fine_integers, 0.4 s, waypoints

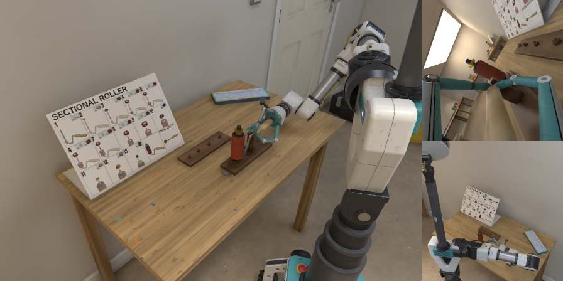R 371 -223 868, 43 90 -10, -4 -9 -100, 3, tips 0 -8 166, 7 5 167, -6 3 166. Base. Camera 240 731 1555, 23 -77 -59, -96 -29 1
37143,-22260,86849,-16356,3726,-3391,264,0,-808,16568,727,461,16686,-589,265,16636,0,0,0

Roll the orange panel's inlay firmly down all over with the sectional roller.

37123,-22388,90941,-16458,3732,-3412,1978,0,1128,15180,-1665,-1023,14792,1707,-916,14844,6,-8,1
